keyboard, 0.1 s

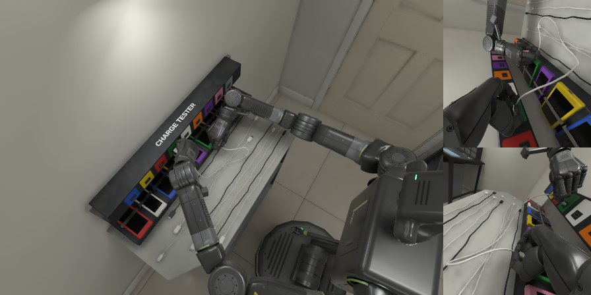R -17 995 539, -2 97 -23, -62 -20 -76, 0, tips 20 40 107, 19 53 110, 7 45 65, -10 42 57, -22 41 52. L -163 865 446, -59 71 39, -56 0 -83, 0, tips 18 -37 105, 19 -54 107, 7 -44 69, -10 -40 62, -21 -39 56. Base. Camera 1049, -1 88 48, 100 1 0

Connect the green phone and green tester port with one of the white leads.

L> a2 w1 index 0 -1 0 middle 0 0 -1 ring 0 0 -1 little 0 -1 -1
